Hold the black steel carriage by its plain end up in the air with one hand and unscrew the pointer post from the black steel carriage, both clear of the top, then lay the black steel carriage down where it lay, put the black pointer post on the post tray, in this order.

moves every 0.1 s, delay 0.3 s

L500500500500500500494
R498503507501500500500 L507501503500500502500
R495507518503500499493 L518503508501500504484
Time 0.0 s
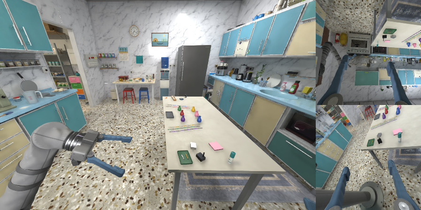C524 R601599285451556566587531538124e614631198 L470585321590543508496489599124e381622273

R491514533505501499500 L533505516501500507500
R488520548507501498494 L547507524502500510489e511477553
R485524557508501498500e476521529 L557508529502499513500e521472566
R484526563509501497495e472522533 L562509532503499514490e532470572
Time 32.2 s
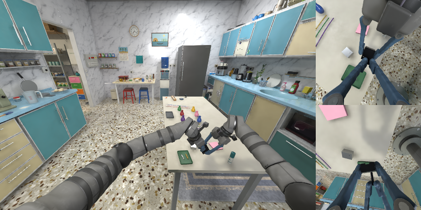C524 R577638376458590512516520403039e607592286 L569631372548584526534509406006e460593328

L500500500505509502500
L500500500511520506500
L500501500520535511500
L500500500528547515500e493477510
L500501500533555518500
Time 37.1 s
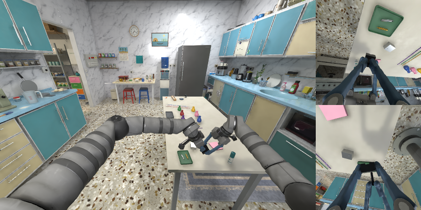C524 R577638376459590512516520403039e607592286 L569631372549583526459495591006e457564335

L500499500464438481500
L500499499464438481500
L500499499464438480500
L500499499465439480500
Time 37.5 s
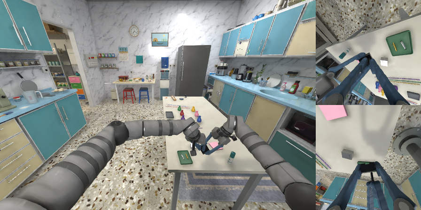C524 R577638376459590512516520403039e607592286 L569631372549583526419532549006e456569334

L500499499465439481500
L500499500464439481500
L500499500464439481500
L500499500464439480500
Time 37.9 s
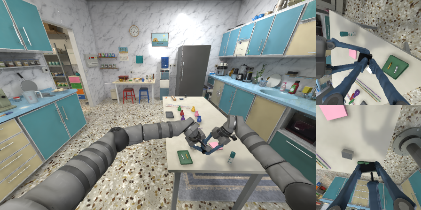C524 R577638376459590512516521403039e607592286 L569631372549583526421555473006e456576333

L499499499464439480500
L499499499464439481500
L499499499466442482500
L500499500475458487500
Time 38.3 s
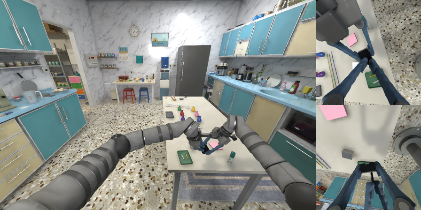C524 R577638376458590512516520403039e607592286 L569631372549583526471544415006e457584331

L500499500486476492500
hold
hold
hold
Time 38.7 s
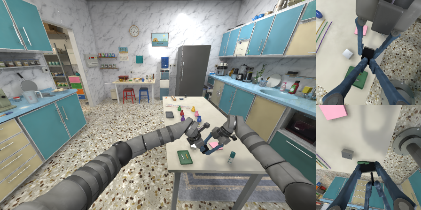C524 R577638376458590512516520403039e607592286 L568631372549583526533510406006e459592328

hold
L500499500500500500511
L500500500501501501500
L500500500505509503500e498493503
L500500500512520506500e496489505
L500500500520535511500
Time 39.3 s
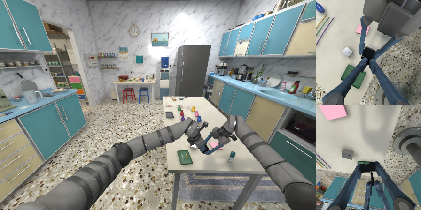C524 R577638376458590512516520403039e607592286 L568631372549583526535509407006e459593328

L500501499528547515500
L500500500533556517500
L499500500535560518500
L499500500535561519500
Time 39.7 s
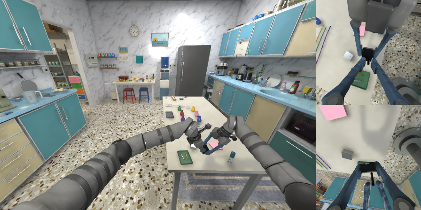C524 R577639376459590512516520403039e607592286 L569631372549583526504528404018e458588330

L499500500535561519500
L500500500536561519500
L500500500536561519500
L500500500536561519500
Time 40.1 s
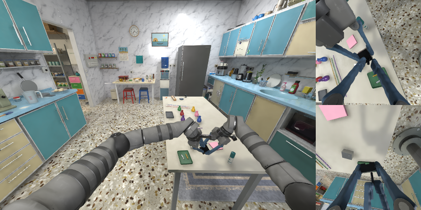C524 R577638376459590512516520403039e607592286 L569631372549583526441554440018e456581332

L499500500536561520500
L499500500536561520500
L499500500536561519500
L500500500535561519500
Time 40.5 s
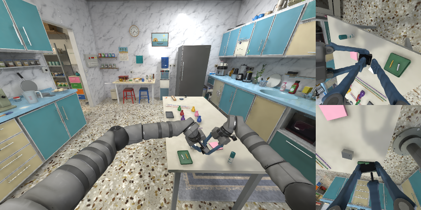C524 R577638376459590512516520403039e607592286 L569631372549583526414550503018e456575334

L500500500535561519500
L500499500536561519500
L500499500536561519500
L500500500536562519500
